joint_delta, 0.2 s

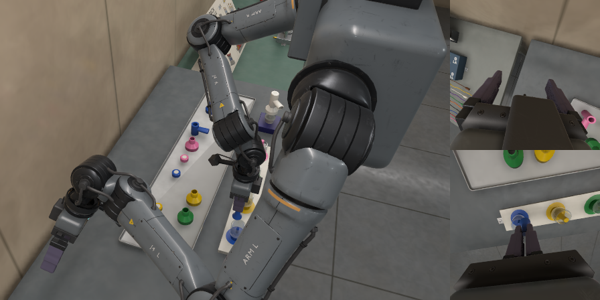R joints 64 3 -121 115 -72 -37 24, 166 -20 133, 1 0 -100, 0 -100 0, 11. L joints 12 29 -34 106 32 -95 9, 502 299 221, 33 35 -88, 16 -94 -31, 94. Torso joints 651. Base. Camera 101 701 1010, 12 -72 -68, -96 -25 9

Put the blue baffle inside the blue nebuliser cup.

R495463496480499507521489 L499499501499500502499500 B500500500
